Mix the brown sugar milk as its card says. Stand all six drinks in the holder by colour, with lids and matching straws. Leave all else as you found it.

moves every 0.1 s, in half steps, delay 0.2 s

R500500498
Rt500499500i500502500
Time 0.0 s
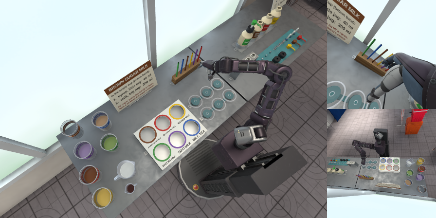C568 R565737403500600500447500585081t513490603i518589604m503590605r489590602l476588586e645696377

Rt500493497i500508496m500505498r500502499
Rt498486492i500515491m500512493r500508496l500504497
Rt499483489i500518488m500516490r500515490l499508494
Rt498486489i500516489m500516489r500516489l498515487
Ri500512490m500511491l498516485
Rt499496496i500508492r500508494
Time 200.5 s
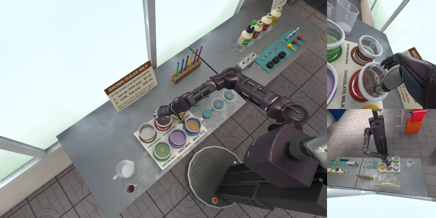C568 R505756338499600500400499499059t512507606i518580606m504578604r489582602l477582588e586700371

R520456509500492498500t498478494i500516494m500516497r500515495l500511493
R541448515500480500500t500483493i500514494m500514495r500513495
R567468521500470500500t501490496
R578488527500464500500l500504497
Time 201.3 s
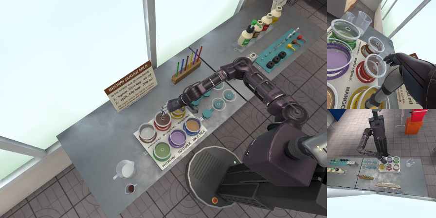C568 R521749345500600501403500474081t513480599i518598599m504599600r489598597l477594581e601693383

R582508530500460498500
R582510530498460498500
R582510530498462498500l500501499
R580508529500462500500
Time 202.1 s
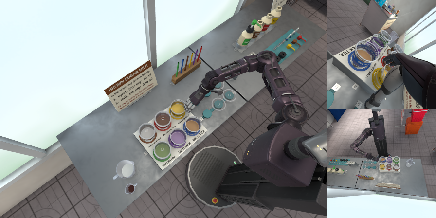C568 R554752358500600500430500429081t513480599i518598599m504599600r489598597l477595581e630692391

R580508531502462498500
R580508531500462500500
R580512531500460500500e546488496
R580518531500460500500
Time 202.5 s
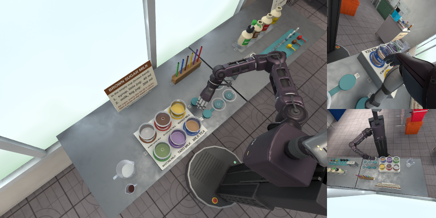C568 R570753365500600500452500412081t513480599i518598599m504599600r489598597l477595580e642692390

R578526531502462500500
R578538529502462498500
R574560528502464498500
R565580523500468498500
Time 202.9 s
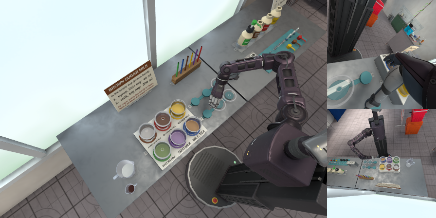C568 R586757371500600500477500403081t513480599i518598599m504599600r489598597l477595580e650691389

R545596516500478500500
R524602510500488500500
R509574503
R502534500502498500500
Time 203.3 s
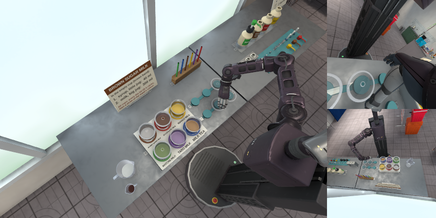C568 R600772376500600500498500400081t513480599i518598599m504599600r489598597l477595580e652695388

R500504498
hold
hold
R498530502
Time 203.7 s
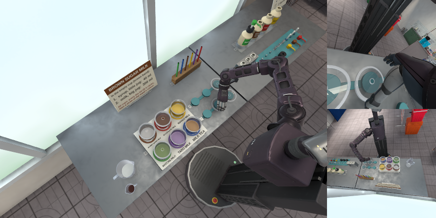C568 R601782377500600500501500400081t513480599i518598599m504599600r489598597l477595580e649699388

R499558506e473526497
R501564504e473528495
R500544500e481522495
R501524496e491514497
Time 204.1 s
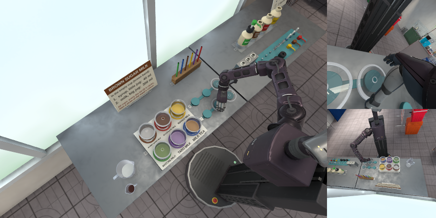C568 R601787377500600500501500400081t513480599i518598599m504599600r489599597l477595580e646702388

hold
hold
hold
hold
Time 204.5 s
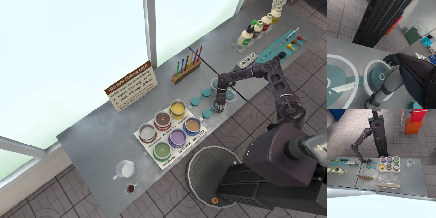C568 R601794378500600500501500400081t513480599i518598599m504599600r489599597l477595580e643705387

Rt494503501i501498502m500496502r500495502
Rt495509503i501495502m499495501r499495502
Rt495506502i502495502m499494501r497494502
Rt499508503i501495502m499494501r498494502
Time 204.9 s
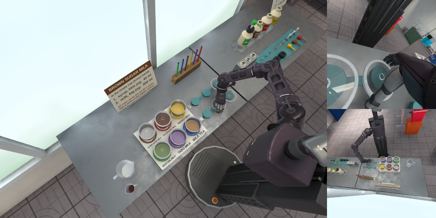C568 R601793378500600500501500400081t512480599i518598599m504598600r489598597l477595580e644705387

Rt500510504i501495502m499494501r499494502
Ri501495502r500494501
Rt500510503i501494502m499494501r500494501
Rr499494501
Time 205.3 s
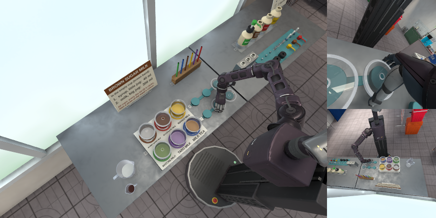C568 R601793378500600500501500400081t507486601i520593601m502593601r487590600l476595580e644705387

R500502500m499495501
Rr498494501
hold
hold
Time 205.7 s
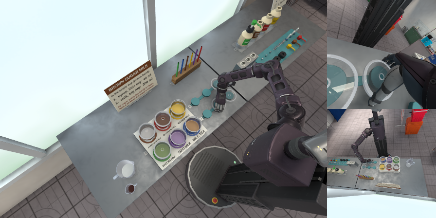C568 R601793378500600500501500400081t508486601i520591602m502592601r487588600l476595580e644705387

R498470498
R497438496
R490406492
R482396481
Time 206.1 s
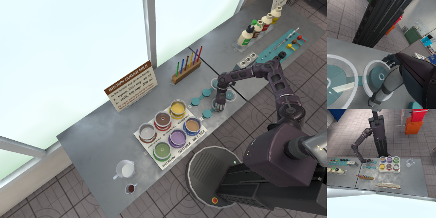C568 R601792378500600500501500400081t508485601i520591602m501592602r486587600l476595580e644704387

R466396467
R451408454e493468507
R435424440500498500500
R425440432
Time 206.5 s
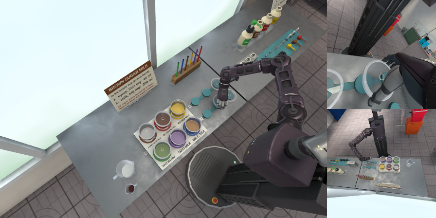C568 R597772375500600501501501400081t508485601i520591602m501592602r486587600l476595580e650696388

R420456425498496500500
R415464421
R415472421
R413472422500498500500e408500496
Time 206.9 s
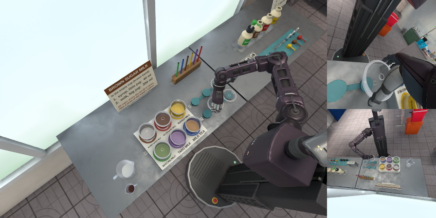C568 R583759362500600501502501400081t508485601i520591602m501592602r486587600l476595580e641693390

R415474421500496500500e405498490
R415472421e397498481
R415474421500498500500e400500475
R415474421500498502500e399498467
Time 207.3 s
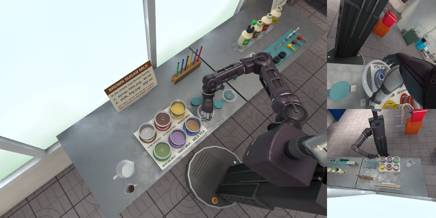C568 R566754346500600500504500400081t508485601i520591602m501592602r486587600l476595580e622694389

R415474419498496502500e402496460
R415474419
R415482419
R417494421500498502500
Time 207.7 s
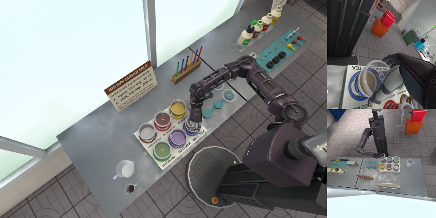C568 R549748331500600500507500400081t508485601i520591602m501592602r486587600l476595580e602694383

R425522430500496502500
R442548445e441524441
R468542467e465520461
R488518488
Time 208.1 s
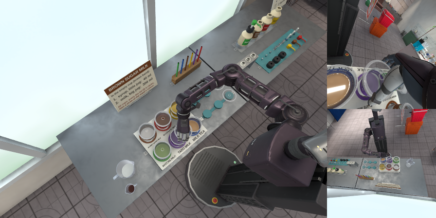C568 R532747315500600500508500400081t508485601i520591602m501592602r486587600l476595580e584695371

hold
hold
hold
R502500498
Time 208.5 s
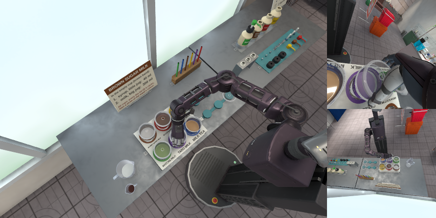C568 R527753311500600500509500400081t508485601i520591602m501592602r486587600l476595580e579698365

R502502500
R507518503502500498500
R509534507501500496500
R507536505
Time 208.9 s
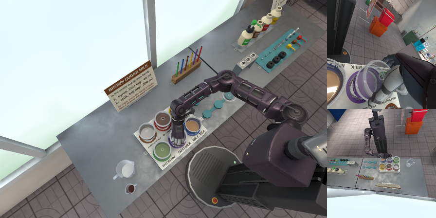C568 R528753312500600500509500400081t508485601i520591602m501592602r486587600l476595580e580698366

R502526502
hold
R502504498
hold
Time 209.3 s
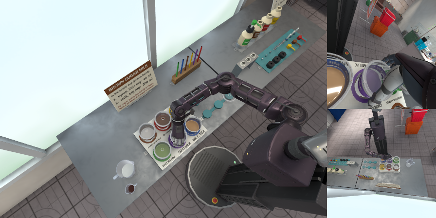C568 R529759313502600500509500400081t508485601i520591602m501592602r486587600l476595580e580702365

hold
Rt498495498i501502499m500505499r499505499
Rt499494497i501503499m501505499r500505499
Rt499494497i501505498m502506499r501506498
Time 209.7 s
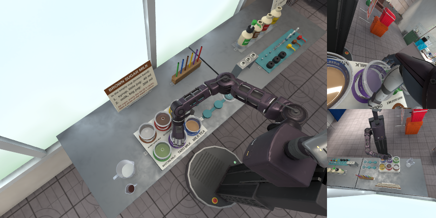C568 R529760313501600500509500400081t508485601i520591602m501592601r486587600l476595580e580702365

Ri500505498m501504499r500505498
Rt500495498i499505498m501501501r501505499
Rt500497499i499505498m500499502r501502500
Ri499503499m501498502
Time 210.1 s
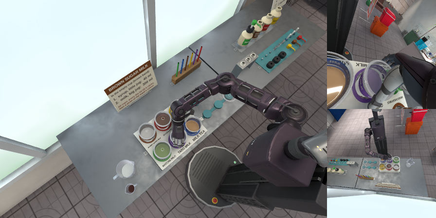C568 R529760313502600500509500400081t507479598i521595600m503598600r487593598l476596580e580702365

Ri499502499m501499501r501501500
Rt500496498m501501501r501501500
Rt500496497i499501499
Rt500496497i500501500r500501500
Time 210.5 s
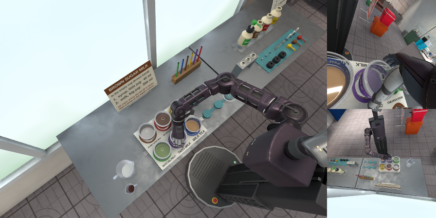C568 R529760313502600500509500400081t507481599i520600599m503597602r488596598l476596580e580702365

Rt499496497i500500501m500502500
Rt502497499r500501500
R499498496t504498500i500503499m500502500r500501500
R501496494500500502500t502499500i500502499m500502500r500501500
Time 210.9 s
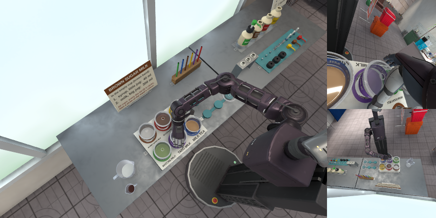C568 R529760313502600500509500400081t507477596i519602598m504599603r488597598l476596580e580702365

R501486492t498498499m500502500r500501500
R501470496500500502500i500502499m500502500r500501500
R502468498m500502499r500502500
R502480498t498496497i500502498
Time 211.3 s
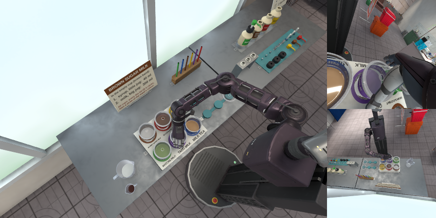C568 R529759312501600500509500400081t509477597i519602598m504602603r488598598l476596580e580701365

Rr500502499
Rt499496497i500502499r500503499
hold
Rt502499500i500502499
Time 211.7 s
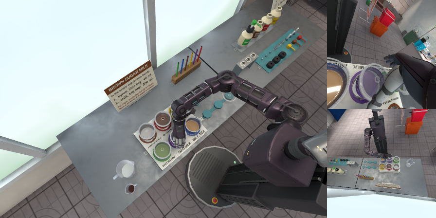C568 R529755312500600500509500400081t507477597i519603597m504604602r488601598l476596580e580699366

Rt503499500i500502499
R502500498t501499500
R502502498t498500499
hold
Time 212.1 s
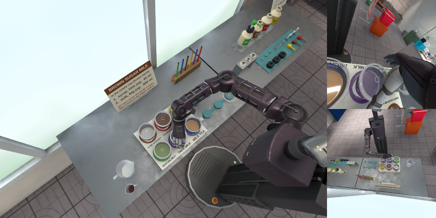C568 R529755312500600500509500400081t508475596i519604596m504604602r488603597l476596580e580699366

hold
Rt503499500
Rt506499500
R500498498t506502502i499487507m500483503r501484505l500490507
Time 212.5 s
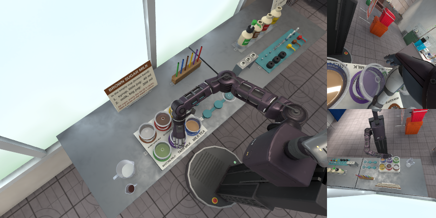C568 R529755312500600500509500400081t506475595i519605596m504604602r488603597l476596580e581699366

R498496500t504512507i498481509
R494494501r501483504
R494496501t500510505i499490503r500491501l500496502
Rt500510504i500495501m500494501l500496502
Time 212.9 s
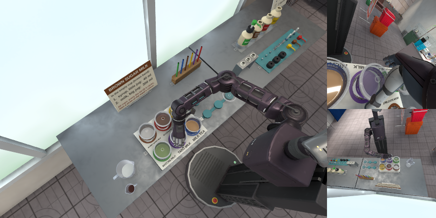C568 R529755312500600500509500400081t512478598i519594602m504591604r489592601l476588585e580699366

R500502498i500499500
R501504496t500506502i500501499r500499500
R501506496
R502508498t500505500i500503498
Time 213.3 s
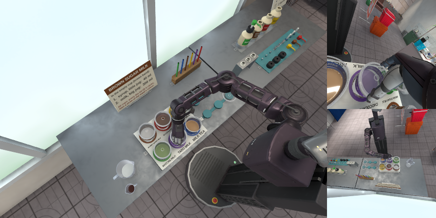C568 R528755313500600500509500400078t513491604i517580607m504583605r489583602l477581589e580699366

R500512498t500504500i500503498
R500516498t500504501i500506499l500502499e500502498
R502520498500500500500t500522502i500495501m500492500
R502524500t502540498i500484501m500487500
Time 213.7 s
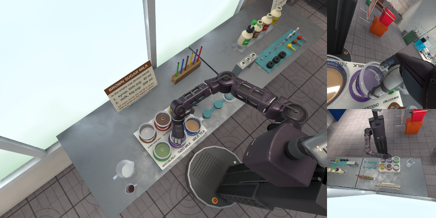C568 R528756313500600500509500400073t513496604i517579607m504583605r489582602l477581590e580700365

R502528500t502545495i500480501m500486500
R502530500r500496500l500498501
R501532496t502539496i500485501
Rt502530498i500490501m500497500
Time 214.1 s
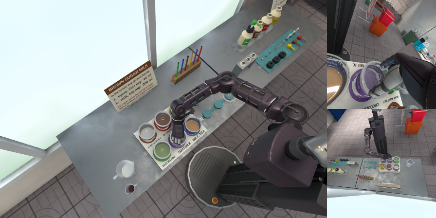C568 R528757313499600499508500400066t512500606i517578607m503579605r489582602l477581589e580700365

Rt501518500i500496501m500503501
Rt501511501i500499500m500505501
Rt501506501i500503500m500506501
R501528494t501504501i500505499m500508501l500501500
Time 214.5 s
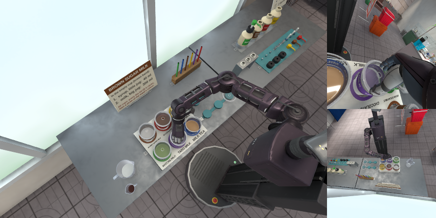C568 R528757314499600500508500400058t512503606i517576608m503571605r489579602l477579590e580700365

R504502499t500499500i500510498m500513500r500505499l500505498
R512476508502502498500t500488497i500517495m500520498r500514497l500510495
R531472539500510500500t498481493i501518493m500522495r500518496l500513492
R555480574500518500500t501481492i501516492m500516495r500515496l499513491e573480569
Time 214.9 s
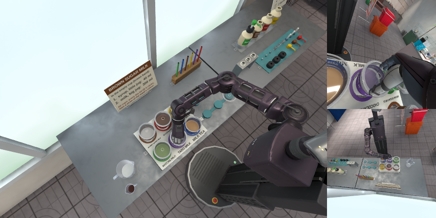C568 R528756313500600500509500400063t512501606i517577608m503576605r489579602l477580590e580700366

R571496591500522500500t501489495i501513494e594488573
R571502593500524500500i500509495e596488564
R569504594500524500500i500506496e603490557
R569504592500522498500i500504497e604492547
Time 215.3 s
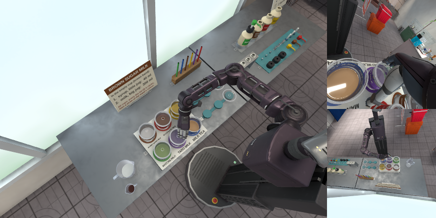C568 R537753325500600500498500400081t513482599i518594602m503597600r489598598l477592583e593697377

R568504590500522498500e602494537
R566504590500522500500e602492529
R567504592500522500500e599490521
R569504592500522500500e594488514
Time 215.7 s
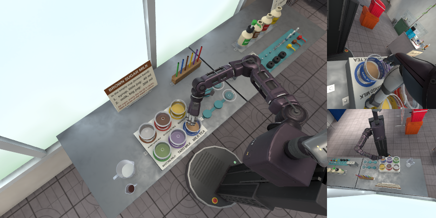C568 R551754345500600500482500402081t513481599i518597601m503598600r489598597l477594582e614695387

R569504592502522498500
R569504592502524498500
R567504594502524500500
R567504592500522500500
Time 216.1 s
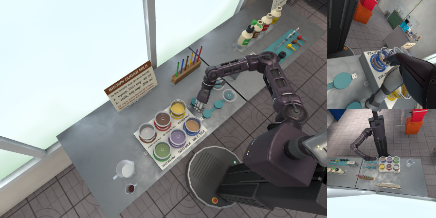C568 R565755364500600500467500406081t513481599i518597601m503598600r489598597l477594582e633693390

R567504592500522500500
R567504592500522500500
R567506592502522498500
R567510592502524498500
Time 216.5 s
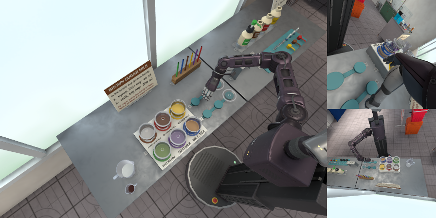C568 R579755383499600500452499412081t513481599i518597601m503598600r489598597l477594582e648691390

R566522588502522500500
R563538584502522500500e506504499
R553560574500518500500
R541580562502514500500
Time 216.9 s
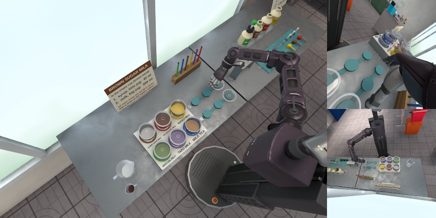C568 R592758402500600500438500421081t513481599i518597601m503598600r489598597l477594582e655691388

R527600538502510498500
R515602518
R505570503
hold
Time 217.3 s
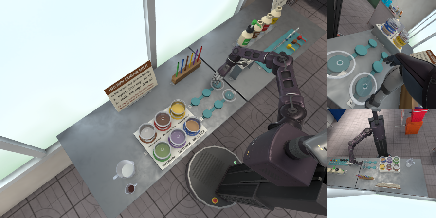C568 R601773415500600500430500428081t513481599i518597601m503598600r489598597l477594582e650697388

R500502498
hold
hold
R498528502500502502500
